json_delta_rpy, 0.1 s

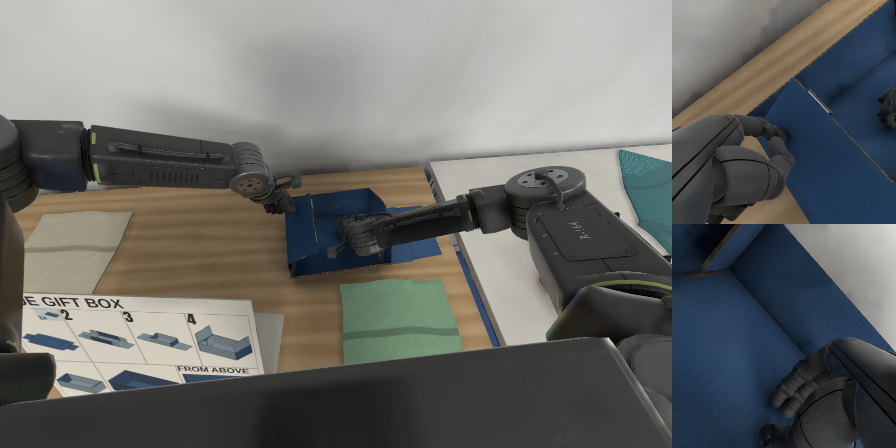R 470 -65 15, 0 0 -100, 98 22 0, 14, tips 13 26 104, 18 53 105, 4 53 105, -10 53 102, -23 55 92. L 472 76 130, -41 -15 -90, -91 1 41, 0, tips 27 -66 79, 25 -93 101, 5 -34 54, -8 -31 49, -19 -31 46. Base. Head -6 57. Camera 121 -6 649, 54 -5 -84, -10 -99 0

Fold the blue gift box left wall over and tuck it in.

{"right": {"grip": 0.14}, "left": {"position": {"x": -0.6, "y": 0.1, "z": -2.8}, "rotation": {"roll": 0.1, "pitch": -0.9, "yaw": 0.3}, "index": {"index_x": -0.7, "index_y": 0.8, "index_z": 1.0}}}
